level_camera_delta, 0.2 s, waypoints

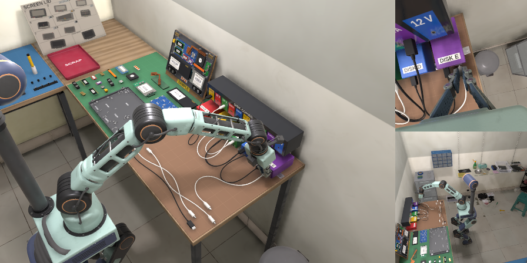R 251 1032 854, 26 94 21, 60 1 -80, 10. Base. Camera 1082, -1 69 72, 100 1 0

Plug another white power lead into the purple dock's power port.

R511498508501500498490 B500500500
